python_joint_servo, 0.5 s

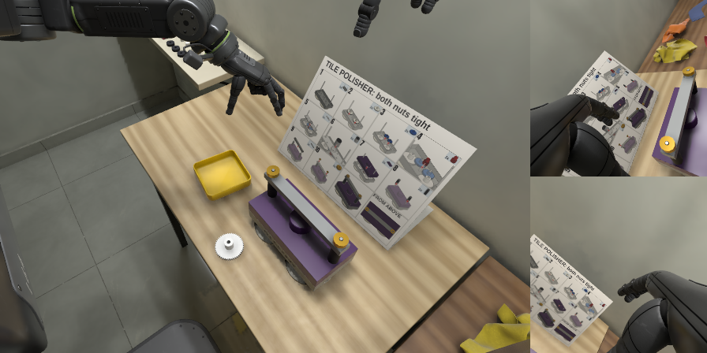R joints 117 29 -97 104 -101 81 -103, 530 -47 566, 0 0 -100, 100 0 0, 81, tips 13 -11 103, 20 89 104, 5 89 105, -8 33 56, -18 32 51. L joints 43 56 -54 108 69 -53 8, 501 173 302, -8 -15 -99, -79 61 -3, 81, tips 13 11 103, 20 -89 104, 5 -90 105, -9 -33 55, -18 -32 51. Torso joints 941. Base. Camera 213 -239 724, 38 49 -79, 80 -60 0
right.servo_j([2.048, 0.501, -1.691, 1.814, -1.767, 1.414, -1.805])
right.gripper.move(0.081)
right.move_thumb(0.013, -0.011, 0.103)
right.move_index(0.020, 0.089, 0.104)
right.move_middle(0.005, 0.089, 0.105)
right.move_ring(-0.008, 0.033, 0.056)
right.move_little(-0.018, 0.032, 0.051)
left.servo_j([0.747, 0.971, -0.943, 1.893, 1.206, -0.927, 0.144])
left.gripper.move(0.081)
left.move_thumb(0.013, 0.011, 0.103)
left.move_index(0.020, -0.089, 0.104)
left.move_middle(0.005, -0.090, 0.105)
left.move_ring(-0.009, -0.033, 0.055)
left.move_little(-0.018, -0.032, 0.051)
torso.move(0.941)
base.move(0.000, 0.000, 0.000)

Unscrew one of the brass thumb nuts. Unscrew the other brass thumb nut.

right.servo_j([2.048, 0.503, -1.691, 1.817, -1.766, 1.414, -1.804])
right.move_thumb(0.013, -0.010, 0.103)
right.move_index(0.019, 0.089, 0.104)
right.move_ring(-0.008, 0.034, 0.055)
right.move_little(-0.017, 0.032, 0.051)
left.servo_j([1.019, 0.842, -1.389, 1.786, 1.175, -0.768, -0.001])
left.move_thumb(0.013, 0.010, 0.103)
left.move_index(0.019, -0.089, 0.104)
left.move_little(-0.017, -0.032, 0.050)
